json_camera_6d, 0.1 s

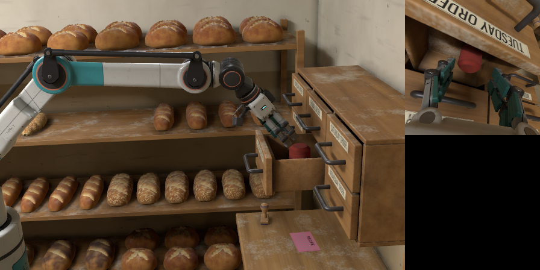R 239 -4 1522, 63 66 41, -28 -30 91, 75. Camera 958, -5 -94 -33
{"arm": {"position": [0.239, -0.004, 1.522], "rotation": [-0.723, 0.691, 0.007, -0.279, -0.301, 0.912], "gripper": 0.075}}

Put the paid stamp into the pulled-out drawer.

{"arm": {"position": [0.210, -0.034, 1.524], "rotation": [-0.731, 0.682, 0.031, -0.245, -0.305, 0.920], "gripper": 0.075}}
